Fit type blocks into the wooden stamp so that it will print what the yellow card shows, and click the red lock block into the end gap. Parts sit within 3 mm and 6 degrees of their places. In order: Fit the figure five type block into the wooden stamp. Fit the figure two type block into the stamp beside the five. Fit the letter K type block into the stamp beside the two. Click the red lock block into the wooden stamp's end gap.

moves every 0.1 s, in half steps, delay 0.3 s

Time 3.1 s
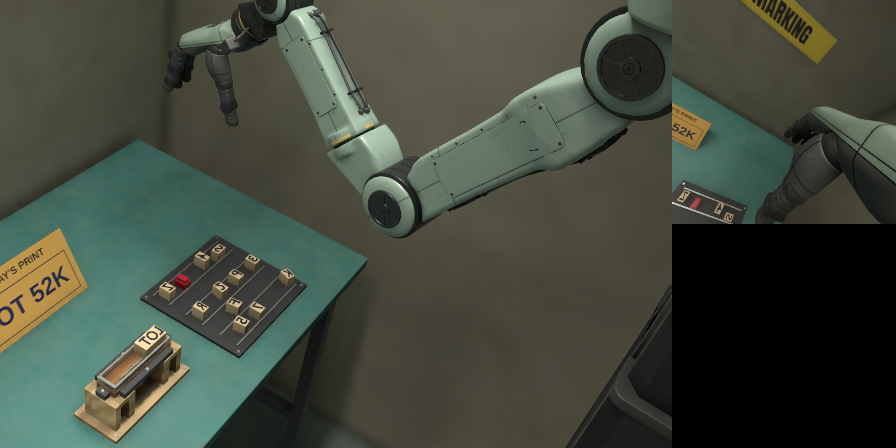C539 R473671528500600500419500559115t519487648i527625649m505626650r484626645e554660465

hold
Rm500498500
Ri497500500m500477498r500488501
Ri495500500m501448482r500451492
Ri493500499m502435455r502429465
Rm502451449r503438437
Rm502478462r503470443
Rm501495484
Rm501498492r500500491
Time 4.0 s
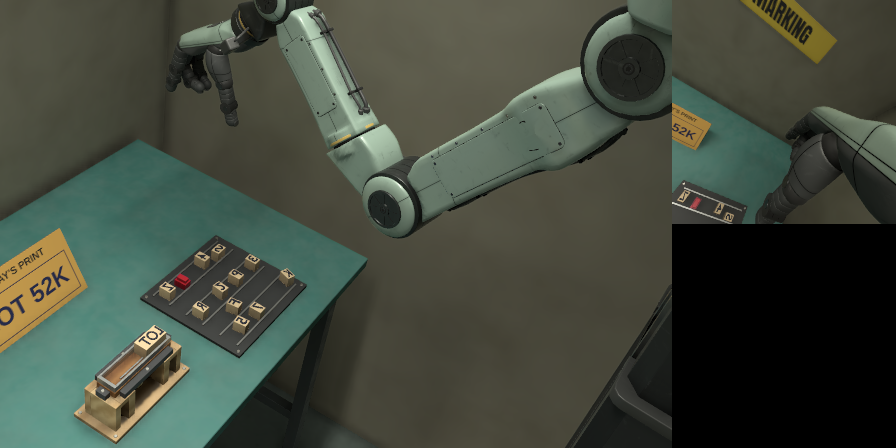C539 R473671528500600500419500559087t519487648i521623649m506564620r484564626e554660465

Ri499500500m500500495r500500498
R504508493t500503501i500497500
R512522482500498500500t500507501i500494500m500500498
R524544463500494500500t500510501i500491500
R533568445500492500500t500511501i500490500
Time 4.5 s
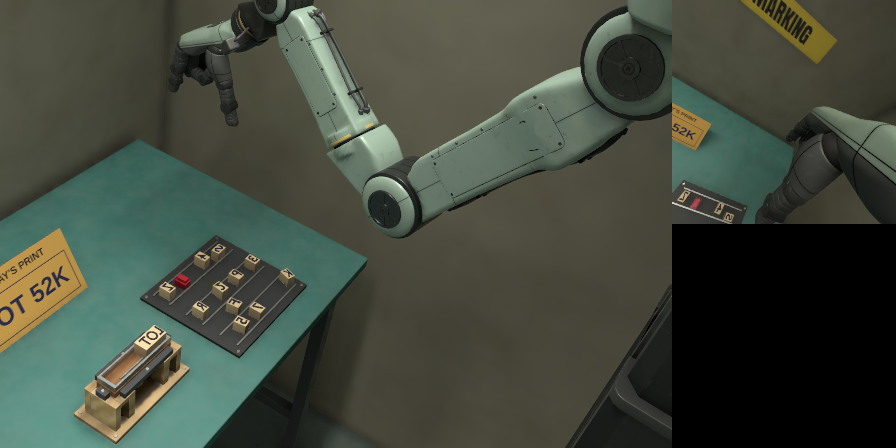C539 R473671527500600500419500559080t520487647i520620650m508553591r486548580e554660465

R539586437500492500500t500511500i500490500
R542594436500492500500t500511500i500489500
R541596438500492500500t500510500i500489500
R541596438500490500500t500510500i500489500
R541596438500490500500t500510500i500489500
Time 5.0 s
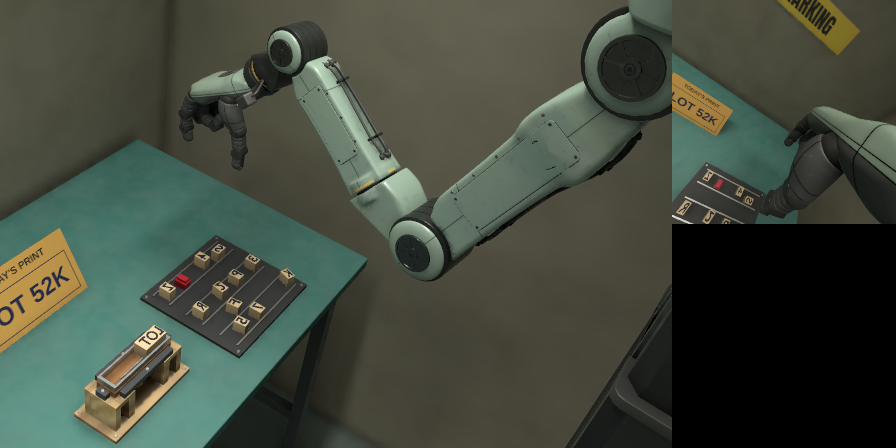C539 R481688514500600500416500554058t520502649i520606650m508552590r486548580e565669454

R541598438500492500500t500509500i500489500
R541598438498492499500t500509500i500494500
R538598439498490499500t500510500i500495500
R537596440499490502500t500510500i500496500
R537594443499492502500t500503499i500493499r500500499
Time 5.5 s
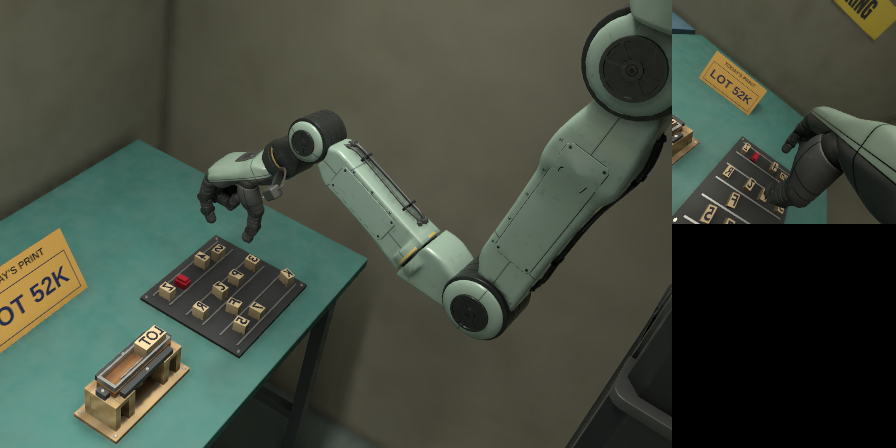C539 R493715497500600500412500547035t520517649i520589650m508552590r486548580e585676436

R531576453500494500500t501514497i502481496m500500497r500500497
R522554467500496500500t500501500i500499500m500501500r501500500
R512530482500498500500t500505500i500498500m500501500r501500500
R504512493500498500500t499496501i498510502m500500502r500500502
hold
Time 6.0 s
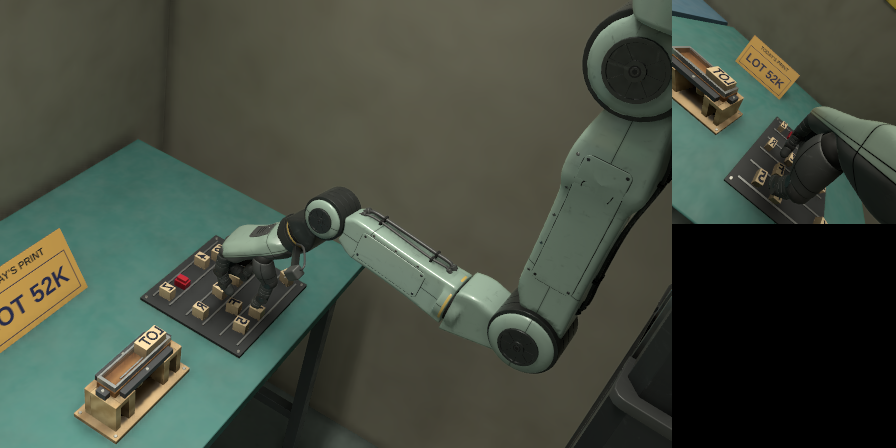C539 R502739482500600500408500540014t520530648i521575648m508552588r486549578e600677424

hold
R499504502i500502500
R499510502
R500520500
R500530500500498500500
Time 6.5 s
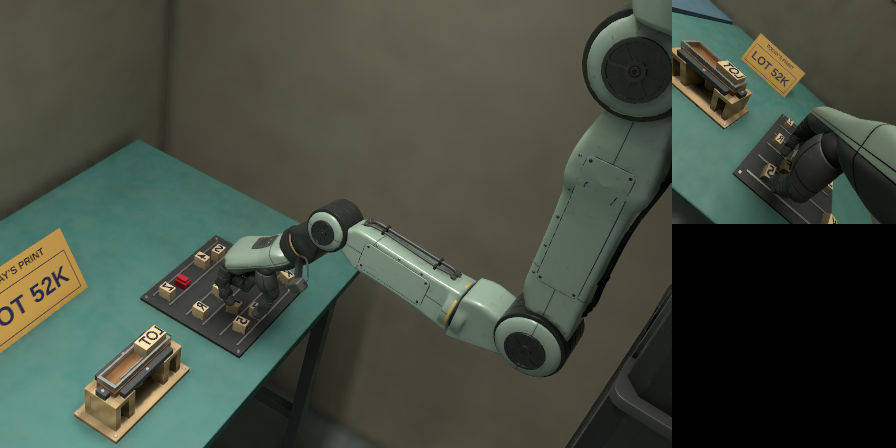C539 R503742481500600500408500539020t519528648i520584650m508552590r487548580e602677423

R500532500
R502530501t500502500i500498500
R502524501t500505500i500495500
R500514500t500508500i501492500
R498506499t500510500i501490500
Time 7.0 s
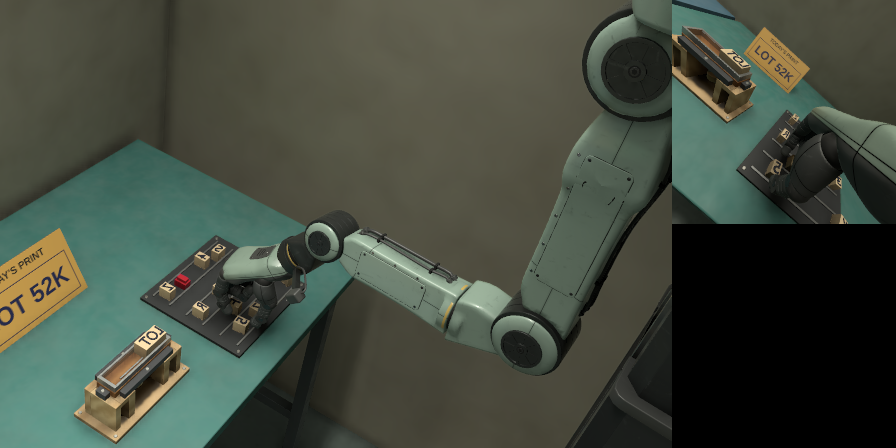C539 R503749481500600500408500538021t519528648i520584650m508552590r487548580e601677424

Rt500501500i500498500r500500499
R500500500t501507498i501493498m500500498r500500498
Rt501514496i502486495m500499496r500500496
Rt502518494i503483494
Rt502517495m500500496r500500496
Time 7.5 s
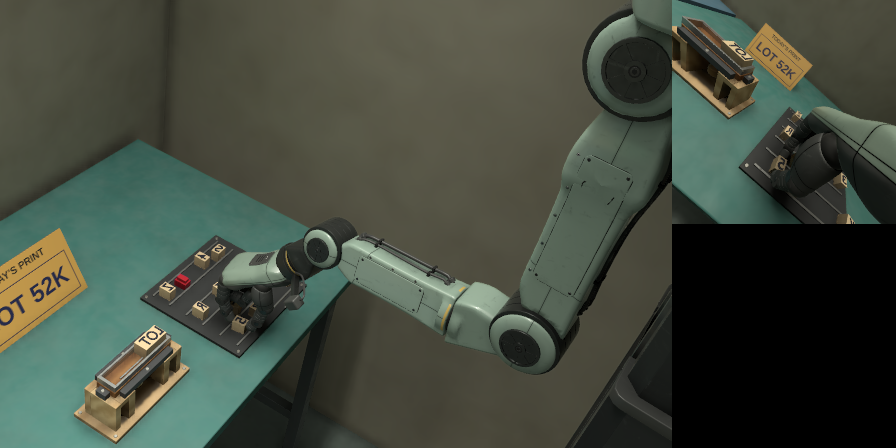C539 R503751481500600500408500538011t519535649i521577650m508552590r487549580e601677424

Rt502517495i503483495m500500496r500500497
Rm500500496r500500497
R500496500m500500496r500501497
R500476500m500500496r500501497
R498452496
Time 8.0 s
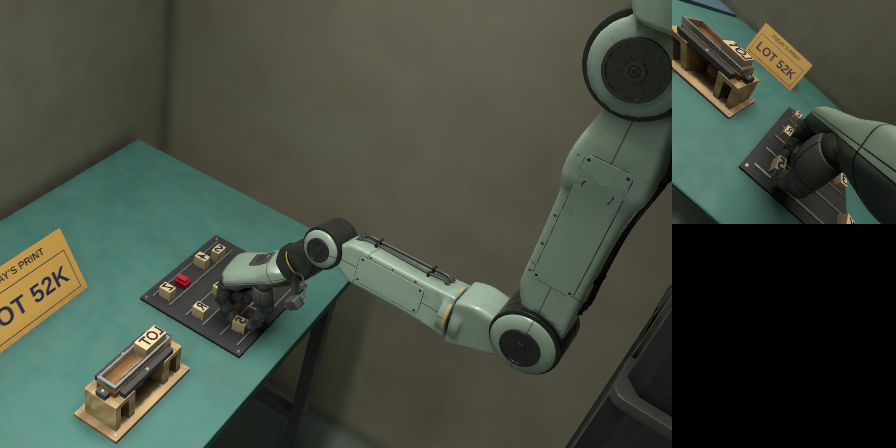C539 R503752481500600500408500538007t519537648i522575650m508552584r487549574e601677424

R483430482500502500500m500500496r500501497
R465420465500504500500
R448430449500506500500
R435444436498508499500m500502499r500501498
R427454428498508499500
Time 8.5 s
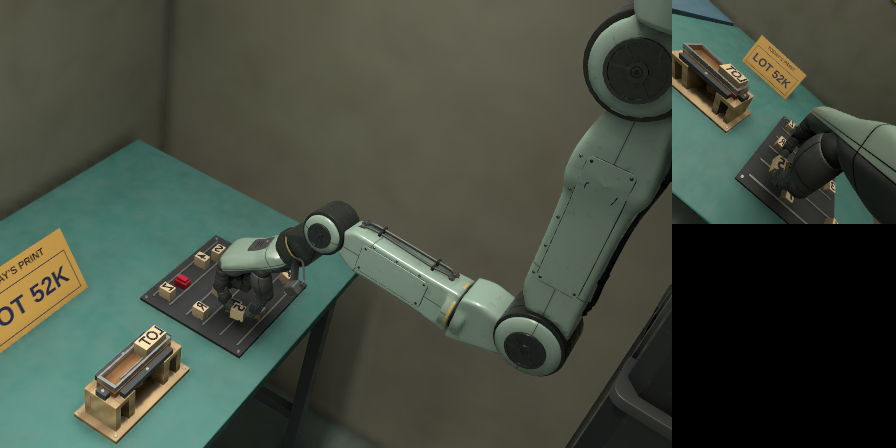C539 R500739478500600500408500539008t519537648i522575650m508552578r487550570e602677423

R426458427500508500500
R425464425499506502500
R425474422497506501500
R427486426498506499500
R434498433500506500500
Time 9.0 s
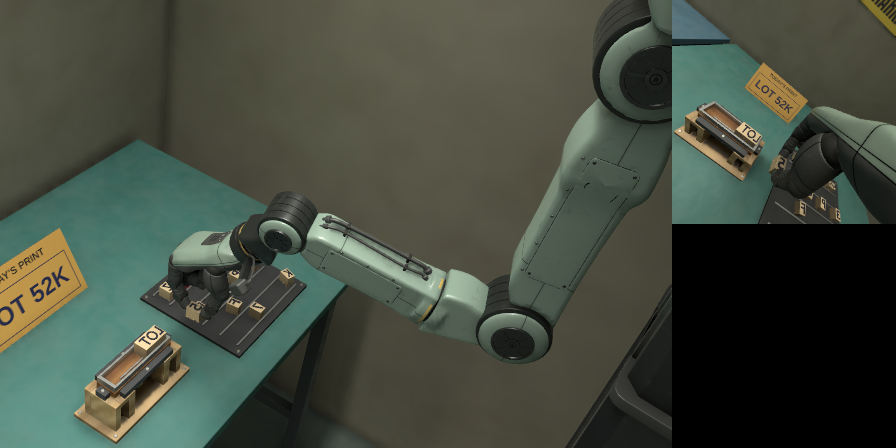C539 R482725460500600501411500546008t519537648i522575650m508554576r486551568e595677428

R451506451499504502500
R469510470499502502500
R485506486499502502500
hold
R502500501
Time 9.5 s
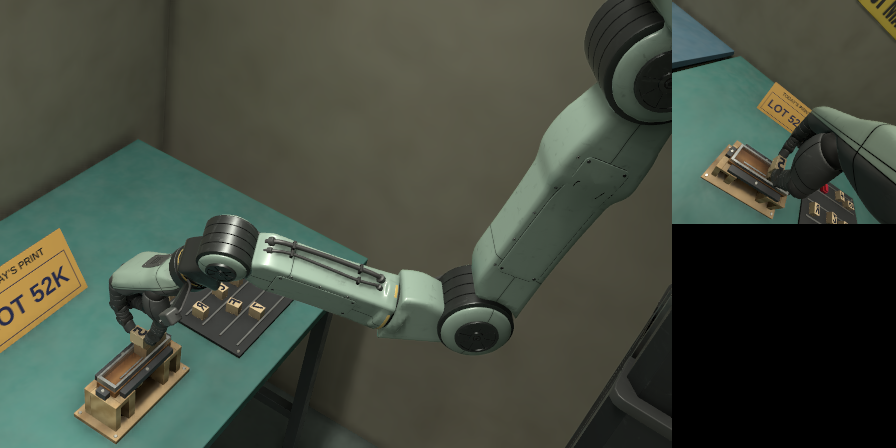C539 R465724442501600501414500551008t519537648i522575650m508554576r486551568e579676428

hold
Rt503517495
hold
R500502500
R500508500
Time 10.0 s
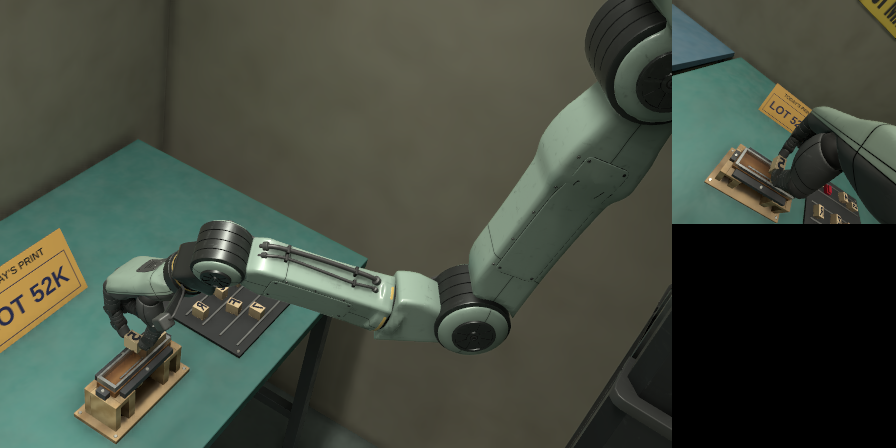C539 R464724441500600500414500551008t519537648i522575650m508554576r486551568e578675428

R501516503500502500500
R501524503500504500500
R501526503
R500522500
R502520501
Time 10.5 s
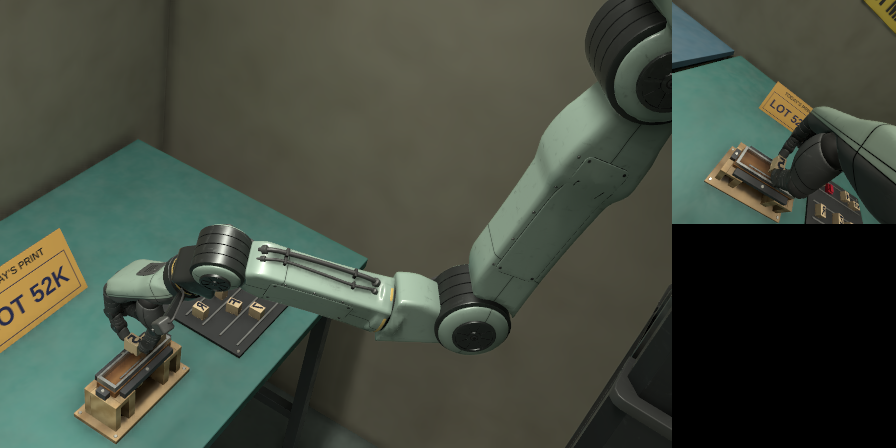C539 R464727442500600500415500552009t520537648i522575650m508554576r486551568e578675428

R502516504
R504512508
R503506507
R502502504
hold
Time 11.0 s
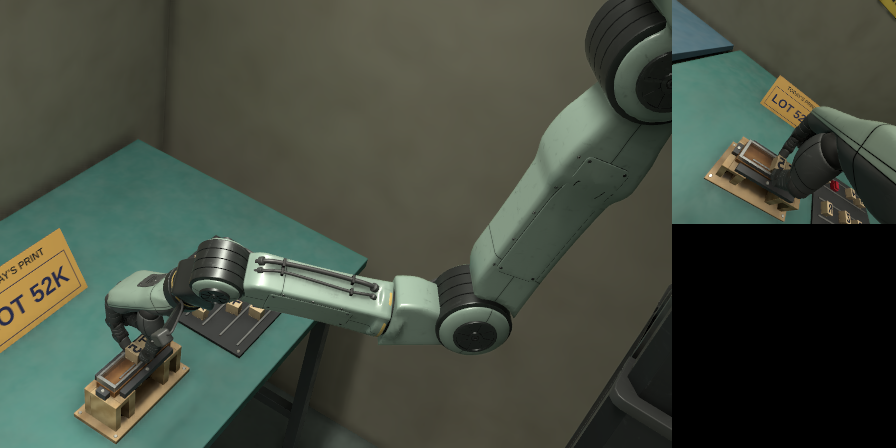C539 R464732442500600500415500553009t520537648i522575650m508554576r486551568e578676428

hold
Rt502514496i501487496
R500504500t501505499i501495499
Rt500499500i500501500
hold
Rt500499500i500501500
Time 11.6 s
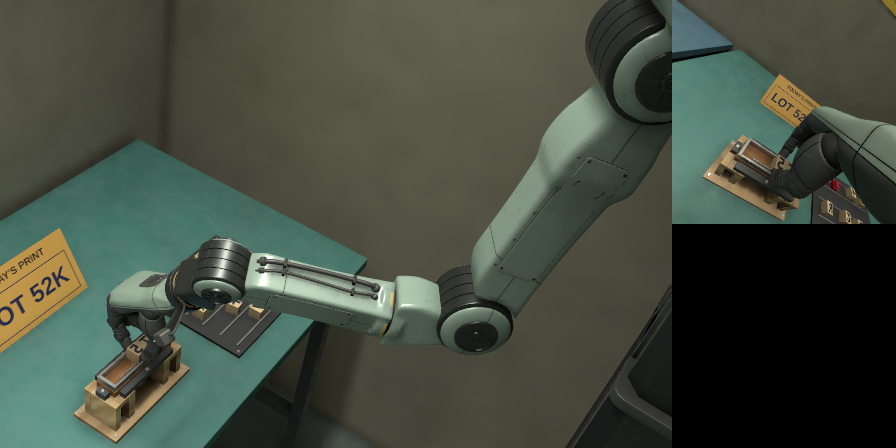C539 R464733443500600500415500553009t520536648i521575650m508554576r486551568e579676428

Ri500501500
R500498500t500498500i500503500
R500492500t500494500i499507500m500499503r500499503
R500478500t499493500i498507500m500499508r500499506
R501464503500504500500t499495500m500498509r500499506
R508456517500522500500m500499508r500499507
R516456534500540500500m499500506r500499506
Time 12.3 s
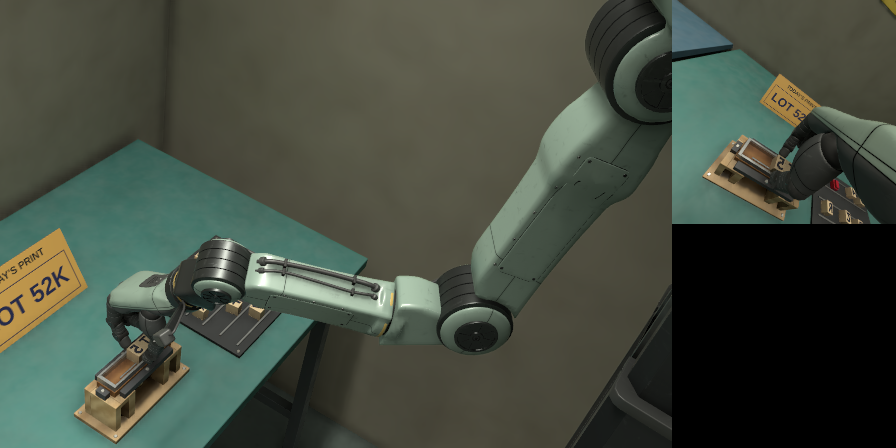C539 R464733443500600500415500553015t520533648i522579650m508554577r486551568e579676428

R524478551500548500500m500500503r500499505
R529502565500552500500m500501502r500499503
R532518569499552497500m500500501
R532522569501552498500t500501500i500498500
R533526567501552498500t500504500i500496500m500500501
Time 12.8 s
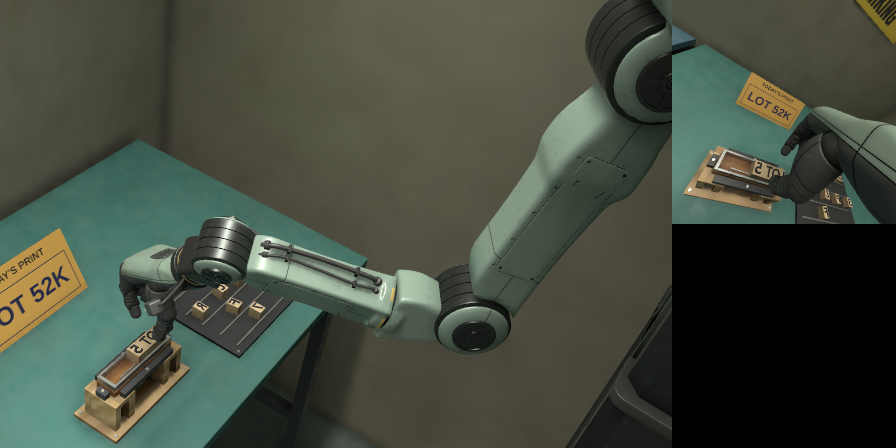C539 R468723450499600500431499573022t519528648i520585650m508552588r487549578e578675428

R531526566501552498500i500496500
R531524566501552498500t500501500i500498500
R533526567501552498500t501507499i501492498m500500498r500500498
R531526566501552498500t500501500i500499500m499500500r500500501
R531526566503552499500t500504499i500495499r500500499
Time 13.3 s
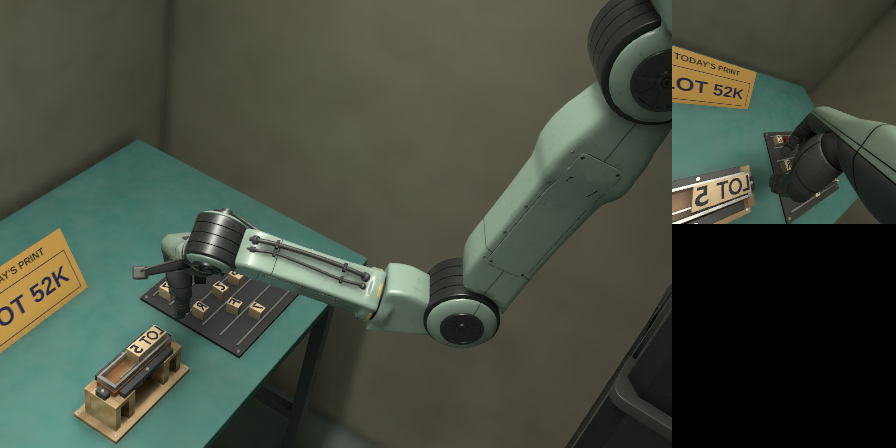C539 R476729468500600499474501597017t519530648i520582650m508552589r487548579e574675430

R531526566503552499500t499498501i499503501r500500501
R531528566501552498500
R528526564500550500500t500498501
R526522558500544500500i500501500
R522516543501534498500
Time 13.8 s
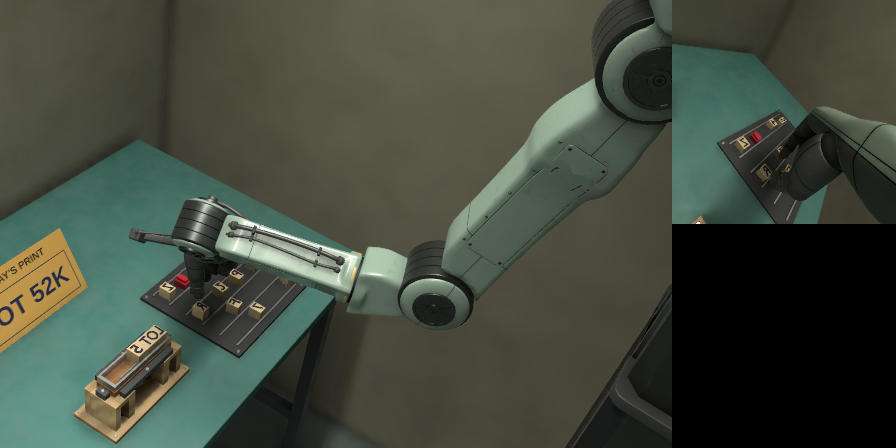C539 R485736487500600500524500597012t520534648i521578649m508552589r487548579e565672435

R513512528501522498500
R506506513501512498500
hold
R500500500500500500500
R501500498
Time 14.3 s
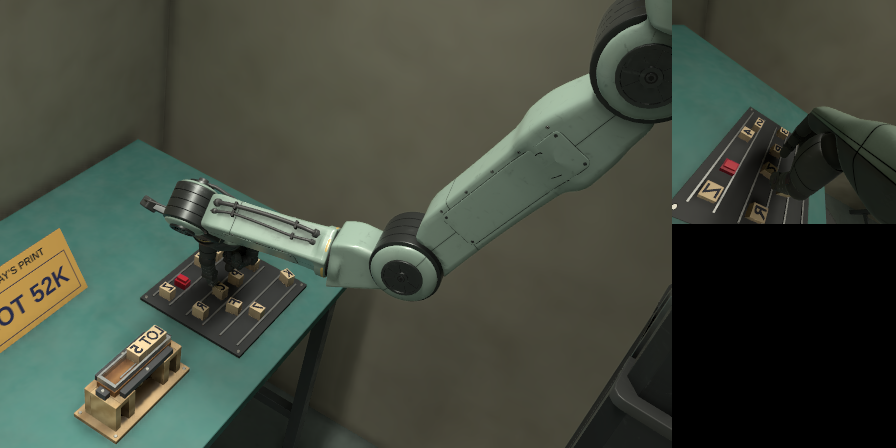C539 R492742500500600500558500582015t519532649i520580650m507552589r487548579e556668443

hold
hold
R500504500
R500510500
R500520500
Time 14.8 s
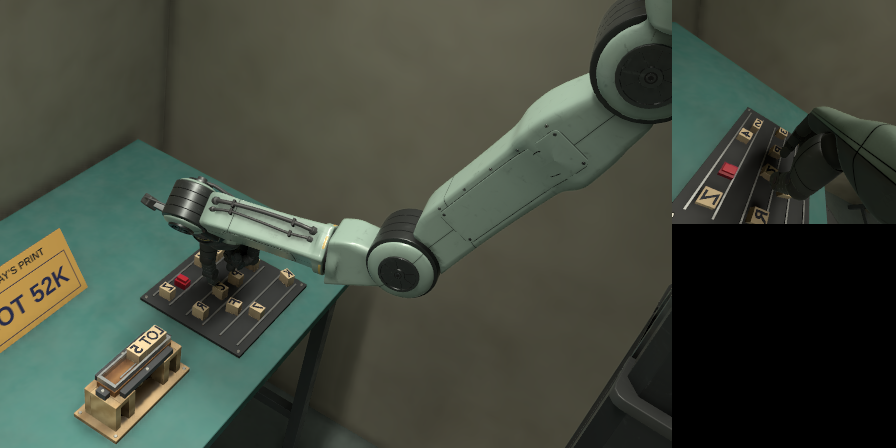C539 R492742501500600500559500581015t519532649i520580650m507552589r487548579e556667443

R501528498
R499530497
R498528499t500502500i500499500
R500522500t500506500i500496500
R500514500
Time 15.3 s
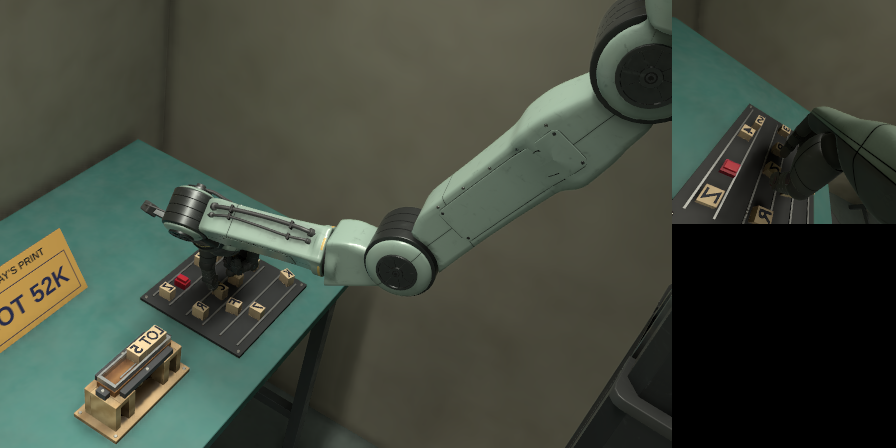C539 R492747501500600500559500581015t519532649i520580650m507552589r487548579e555667443

Rt500505500i500496500
Rt500504500i500495500
Rt500504500
Rt500504500i501495500
Rt500501500i500499500
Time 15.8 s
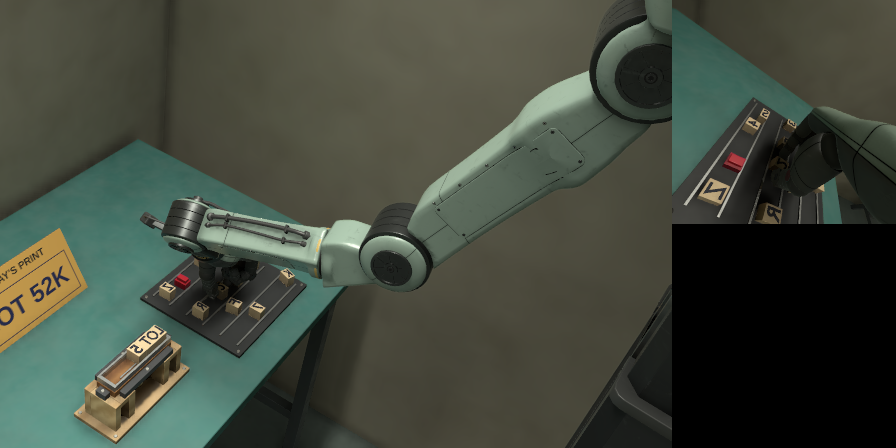C539 R492752501500600500559500581008t520538649i521577650m507552589r487548579e553666444

Rt500506498i501493498m500500499r500500499
Rt501512496i502488496m501500496r500500496
Rt502517494i503484494
Rt502516495m500500496r500500496
R500494500i502484495m500500496r500500497
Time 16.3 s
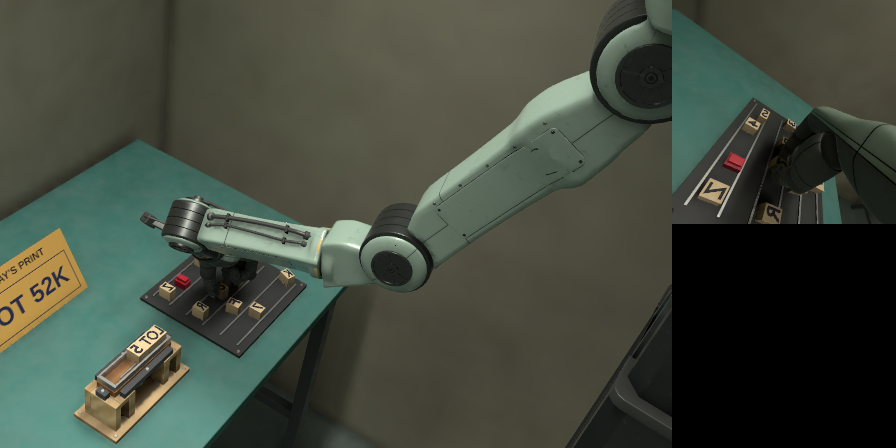C539 R492752500500600500559500581003t520540649i521573650m507552589r487548579e553666444

R502488501500498500500m500500496r500500497
R503490499500484500500m500500496r500501497
R506494499500466500500t502516495m500500496r500501497
R503496499500450500500
R502498501500438500500m500500497r500501497
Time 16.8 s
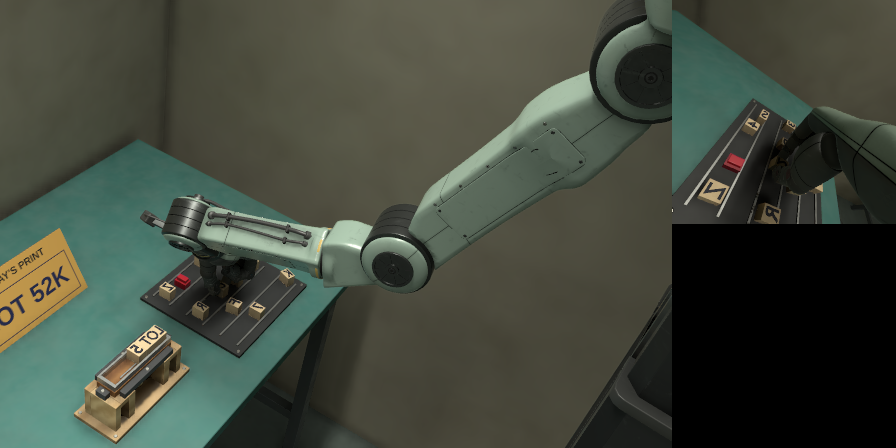C539 R492750501500600500559500581002t520541648i521572650m508552583r487548574e554666444

R502500501502434501500
R500502500501434503500m500501497r500501498
R500500500501434503500r500501498
R500500500501434503500
R500500500499440502500
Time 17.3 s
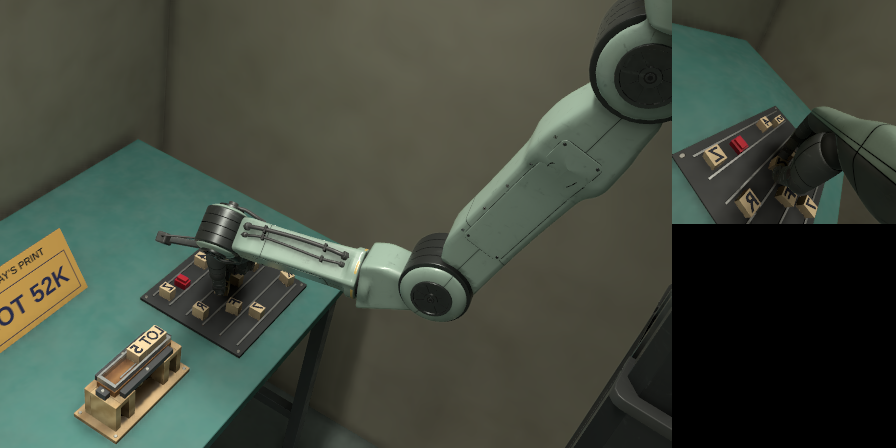C539 R493750501501600500514500599002t519541648i521572650m508553578r487550569e570673438

R500500500500446500500
R500500500502450501500
R500502500501452503500
R500500500499454502500
R503500499500456500500
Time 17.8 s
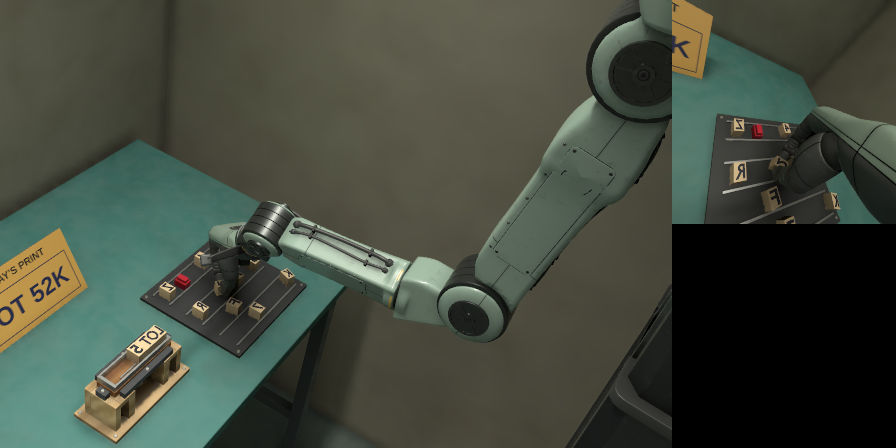C539 R493749501501600500456501590002t519541648i521572650m508554576r487551567e583676434

R500500500500456500500
R500500500499454502500
R499498502499454502500
R500500500500454500500
R500500500500454500500
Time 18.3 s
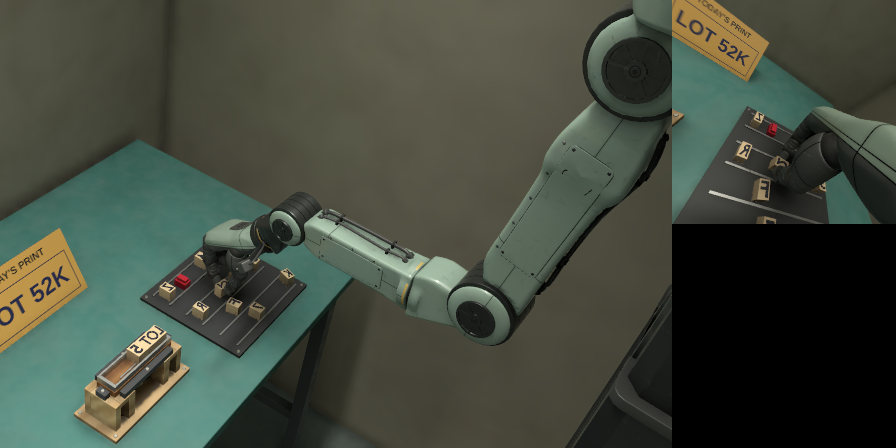C539 R493750500500600500419500559002t519541648i521572650m508554576r487551567e587676435

R501500503500456500500
R502504501500458500500
R500508500500468500500
R500512500
R501510498498496499500
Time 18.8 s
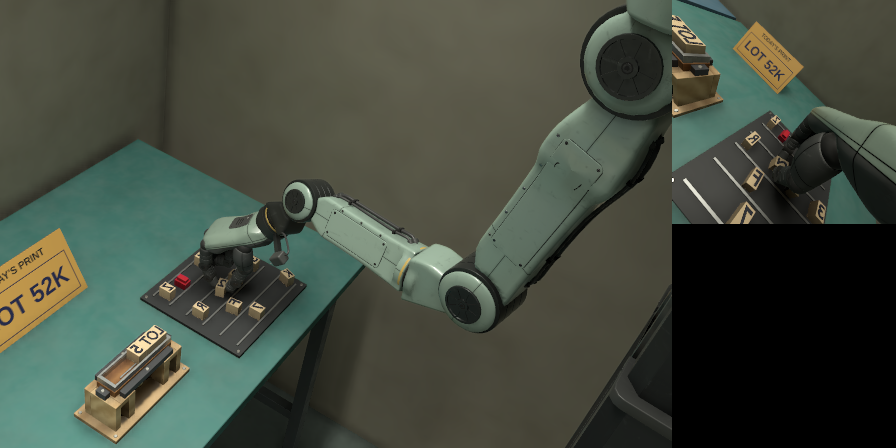C539 R493750501500600500403500523002t519541648i521572650m508554576r487551567e584676439

R500504500
hold
hold
Rt502513496i502488496r500501500
R500500500t501505499i501495499
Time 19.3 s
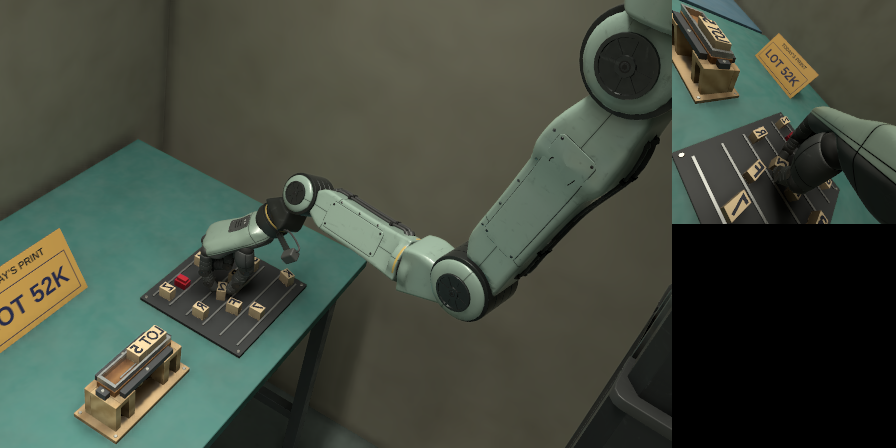C539 R493752501500600500400500508002t519541648i521572650m508554576r487551567e581675443

Rt500499500i500501500r500499500
Rr500499500
Rt500499500i500501500
R500500500
R500496500t500498500i499502500
R500492500t500499500i499501500
R500482500t500496499i499504499m500500501r500500501
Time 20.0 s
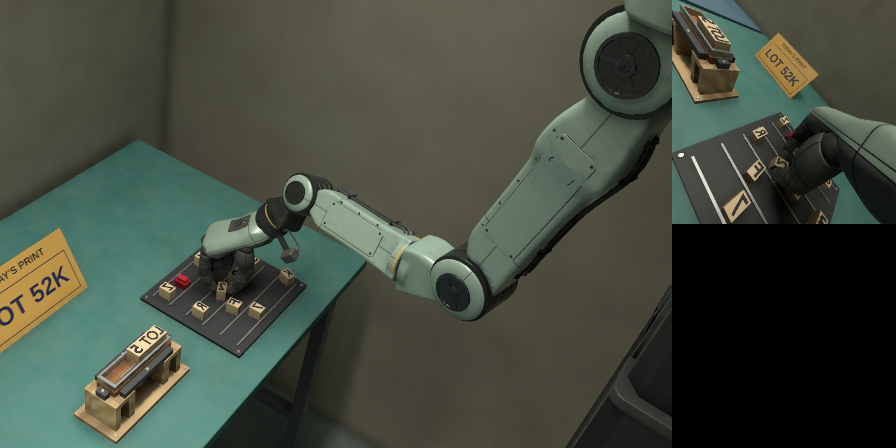C539 R493752501500600500400500509005t519539649i521574650m508554576r487551567e581675443

R500472500500504500500t500493500i499507500m500500502r500499506
R500472500500516500500t500491500i499509500m500499509r500499507
R500478500500530500500m500499506r500500508
R501488498500542500500m500497506r500499506
R498496499500548500500m500498505r500499505
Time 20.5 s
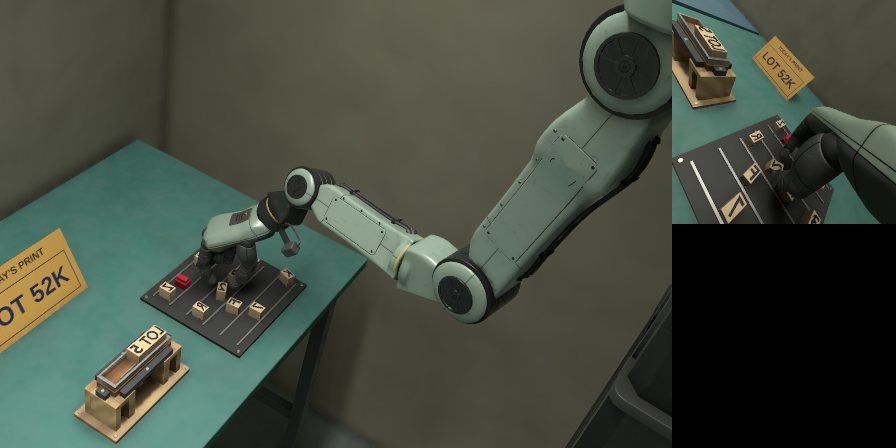C539 R493747501500600500401500512013t519534648i520579650m508553577r487550571e582675442

R498500499500548500500m500499504
R500498500502546501500
R500500500502546501500m500501502r500500501
R500500500500546500500
R498498499500546500500
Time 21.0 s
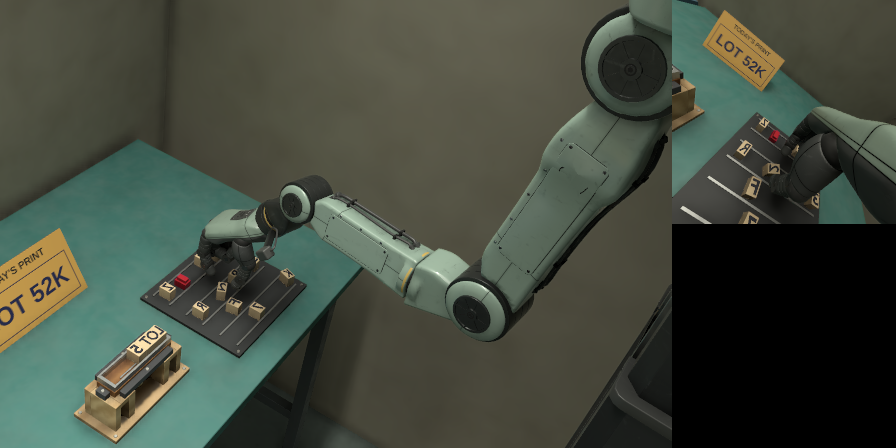C539 R493745501500600500414500551019t519529649i520584650m508550587r487549579e586676436

R498500499500548500500m499501502
R500502500500550500500
R500500500501550498500
R500500500501552498500
R498500499500558500500m500501500
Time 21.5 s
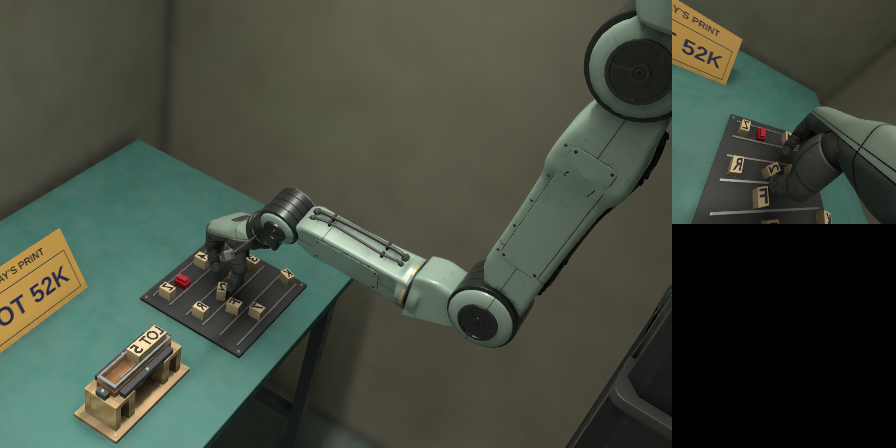C539 R493745500500600500445500583020t519529649i520584650m508551589r487549580e587677433

R498500499500560500500
R500500500498552499500
R500500500498540499500
R500500500498522499500
hold
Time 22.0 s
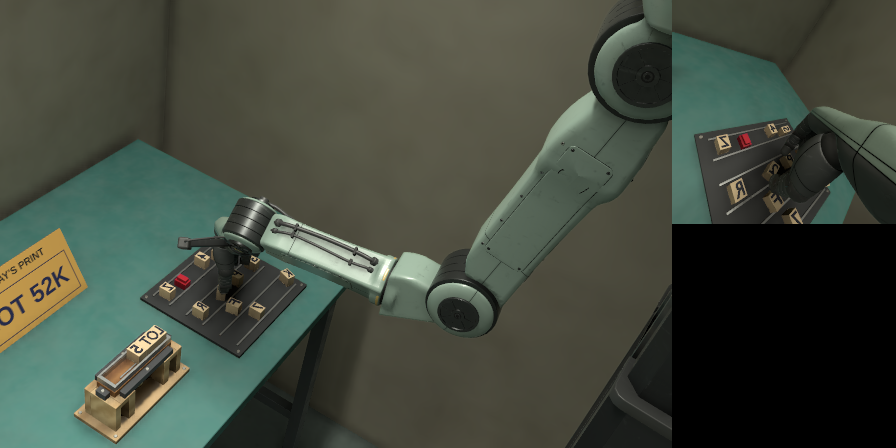C539 R493745501499600501494499600021t519529649i520585650m508552589r487549580e578675435

hold
R500506500500498500500
R498514499500496500500
R500524500500494500500
R500530500t500502500i500497500
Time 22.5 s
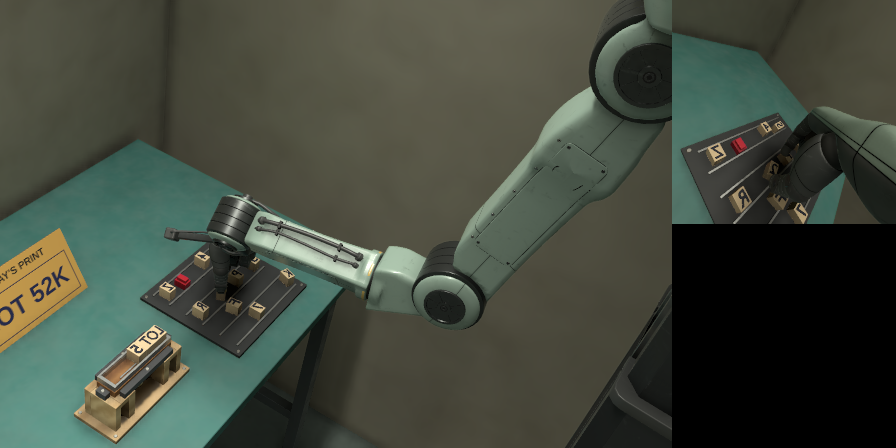C539 R493745501500600500508500600021t519529649i520585650m508552589r487549580e573674437

R500526500500498500500t500505500i500494500
R498516499t500508500i501491500
R500508500t500510500i501492500
Rt500504500i500494500
Rt500499500i500498500
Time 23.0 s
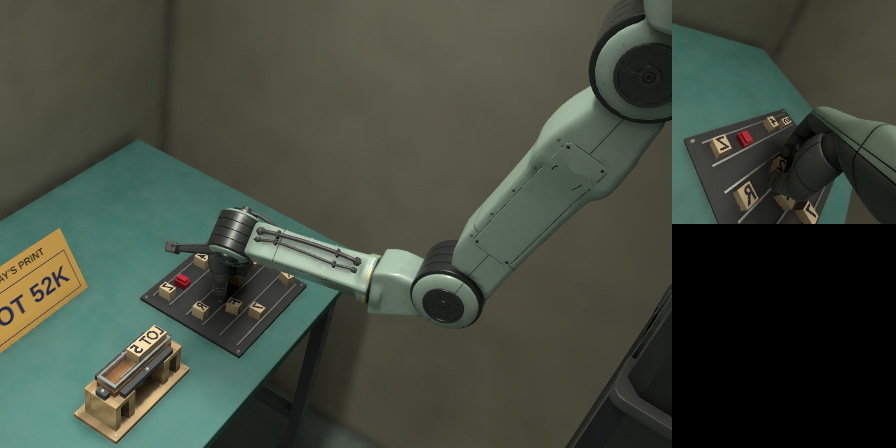C539 R492751500500600500505500600016t519532649i520581650m508552589r487549580e572674437

Rt501505498i501491497m500500499r500500499
Rt502514496i503485495m500500496r500500496
Rt502519494i503482493
Ri503483494m500500496r500500496
Rt502519494m500500496r500500497
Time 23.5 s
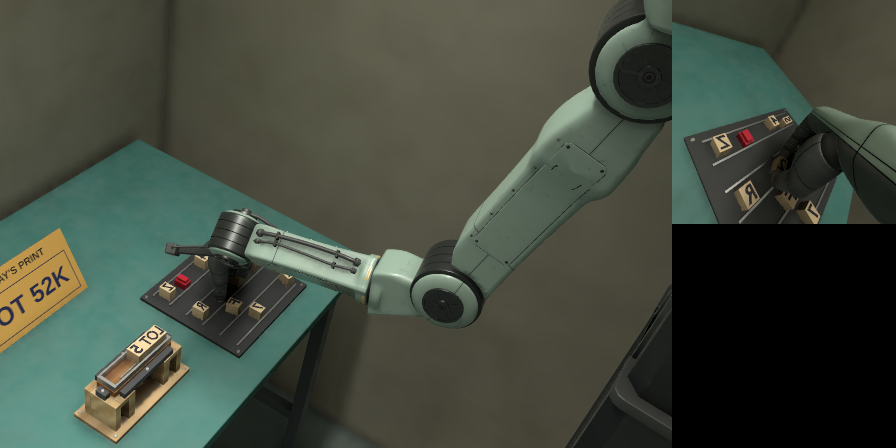C539 R492752501500600500505500600009t519535649i521575650m508553589r487549579e572674437

R500496500r500500497
R500474500i502482495m500500496r500500497
R498452496500498500500m500500496r500501497
R489432476500482500500
R477424451500466500500i503481494m500500497r500501497
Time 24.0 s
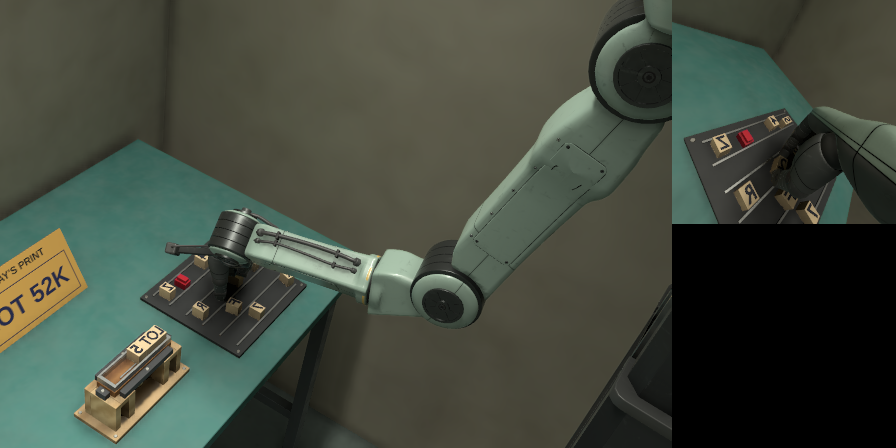C539 R493751500500600500505500600008t519537648i522574650m508553583r487549573e572674437

R463434428501458498500m500500497r500501497
R457452412501456498500
R453464404498454499500m500501498r500501498
R451468403497452501500
R449470402499452502500
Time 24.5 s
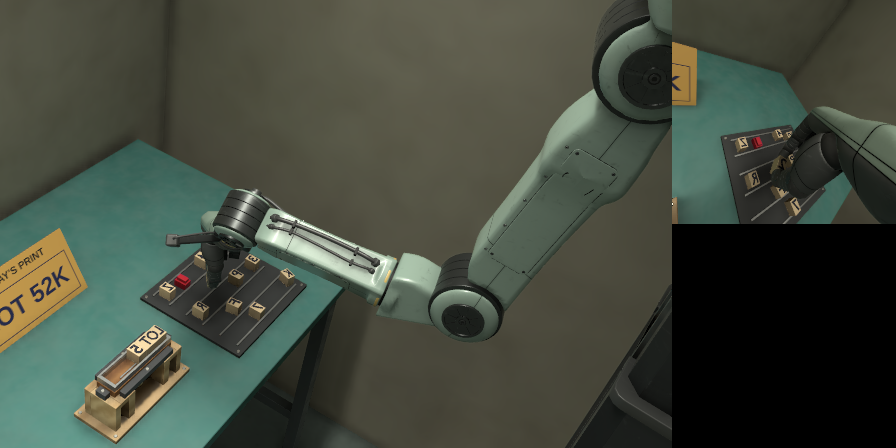C539 R486733488500600501480499598008t519537648i521575650m508553577r487550569e578675433

R451474400497454501500
R452480399498454499500
R449486399500454500500
R451496403497454501500
R456506411497458501500
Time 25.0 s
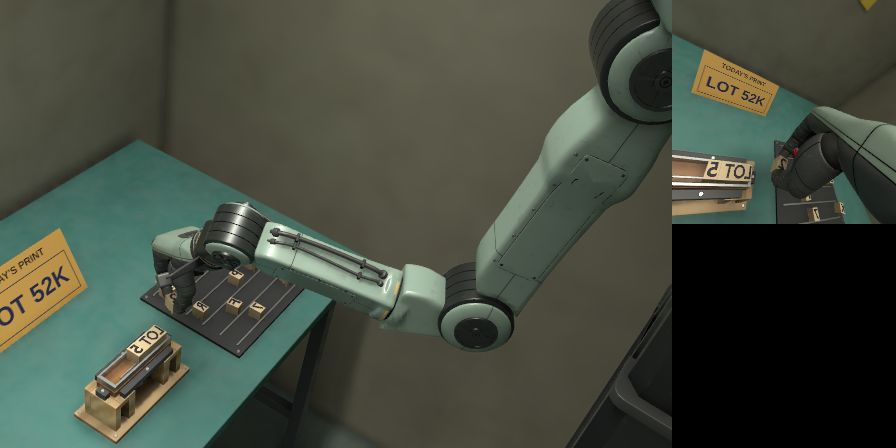C539 R473725462500600501440500580008t519537648i521575650m508554576r487551567e580676430

R467510433497470501500
R480510458497480501500
R489506481
R494502494499496502500
hold
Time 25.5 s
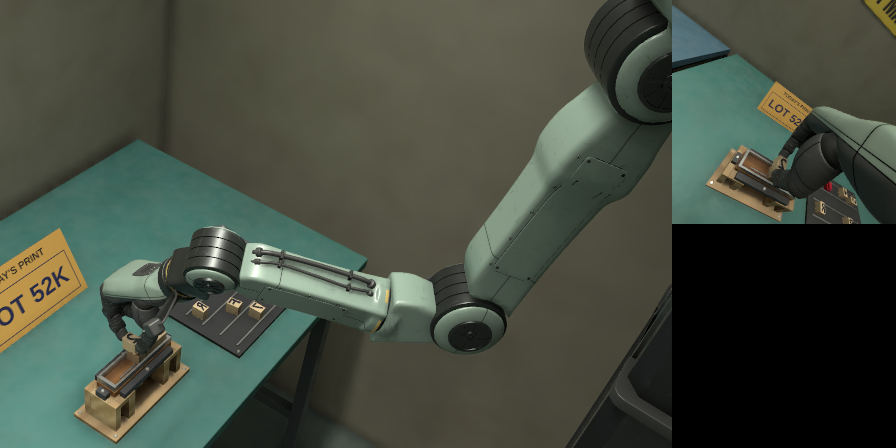C539 R462725439501600501416500554008t519537648i521575650m508554576r487551567e576675427

hold
R502504501499504502500
R502510501500506500500
R500516500500504500500
R499520502500504500500
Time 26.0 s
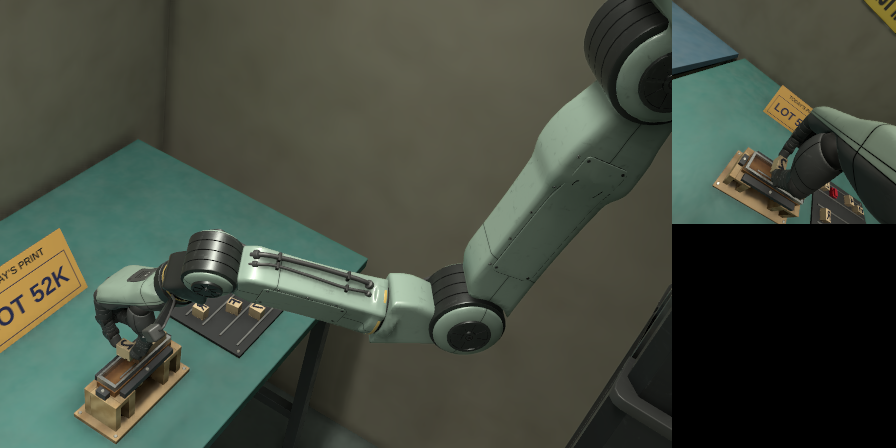C539 R461726438500600500414500551008t519537648i521575650m508554576r487551567e575675427

R502520501
R500518500
R502516504
R503512507
R504506505
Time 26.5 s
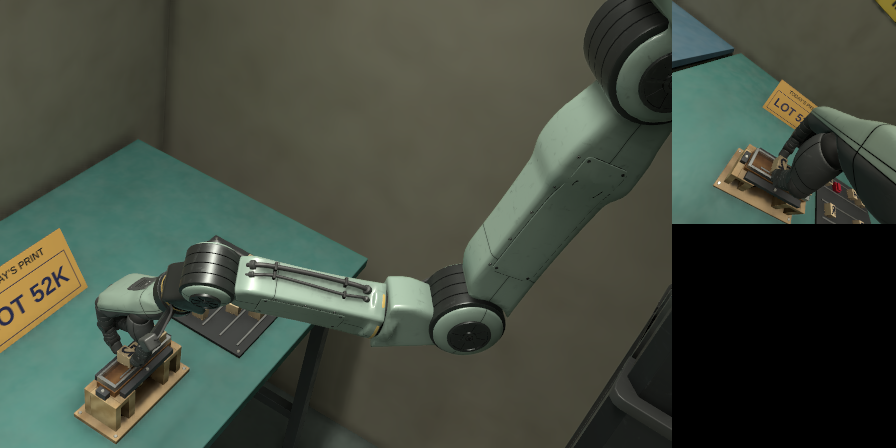C539 R461731438500600500416500554008t519537648i521575650m508554576r487551567e575675427

R504502505
hold
hold
R501504503t502513496i502486495
R502506501t501504499i501495499
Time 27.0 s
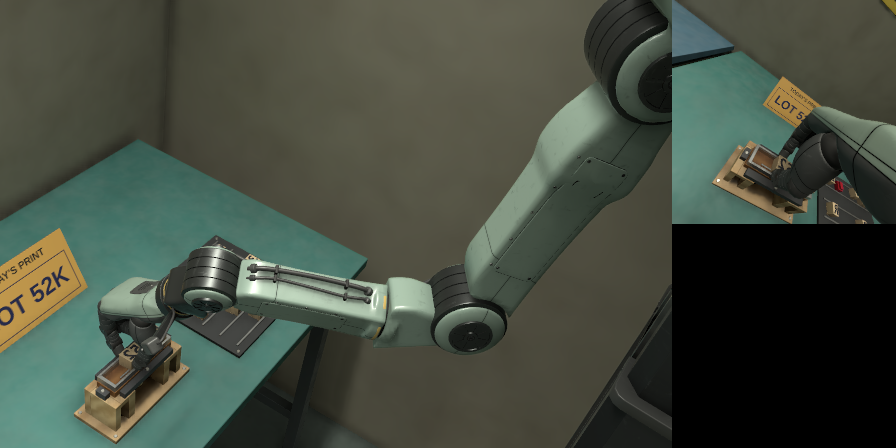C539 R462733439500600500416500554008t519537648i521575650m508554576r487551567e576675427

R502504501t500499500i500501500
hold
Ri500501500
Rt500500499i500501500
R500500500t500498500i499503500
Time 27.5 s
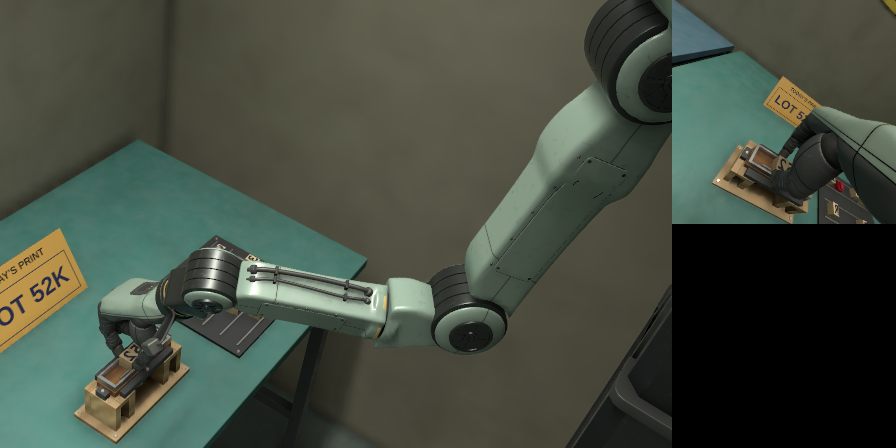C539 R462733439500600500416500554011t520535648i521575650m508554576r487551567e576675427

R500494500t500493500i498509500m500499503r500499503
R499476502t500491500i498511499m500498505r500499506
R504458508t500494500i499507499m500499509r500499506
R527454535500504500500t500499501i500501500r500499507
R553462566500508500500m500500508r500499506
